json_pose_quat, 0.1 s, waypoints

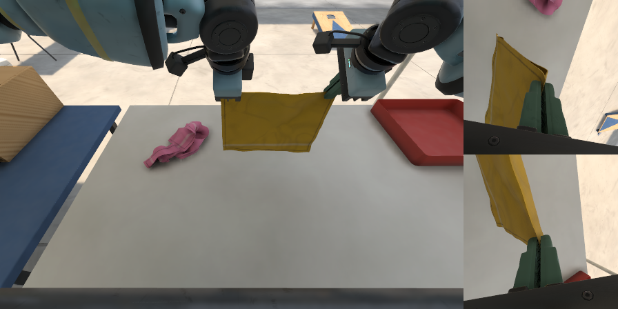R 573 -226 296, 53 1 -85, 85 2 53, 3. L 572 8 296, 53 0 -85, 85 1 53, 3. Base. Head 0 50. Camera 190 1 529, 64 0 -77, 0 -100 0
{"right": {"position": [0.573, -0.226, 0.296], "rotation": [0.195, 0.674, 0.685, 0.196], "gripper": 0.003}, "left": {"position": [0.572, 0.008, 0.296], "rotation": [0.196, 0.677, 0.682, 0.195], "gripper": 0.003}, "base": [0.000, 0.000, 0.000], "head": [0.001, 0.873]}

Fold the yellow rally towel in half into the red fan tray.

{"right": {"position": [0.573, -0.227, 0.295], "rotation": [0.193, 0.674, 0.686, 0.195], "gripper": 0.005}, "left": {"rotation": [0.195, 0.678, 0.682, 0.194], "gripper": 0.004}, "base": [0.001, -0.010, -0.002], "head": [-0.007, 0.872]}
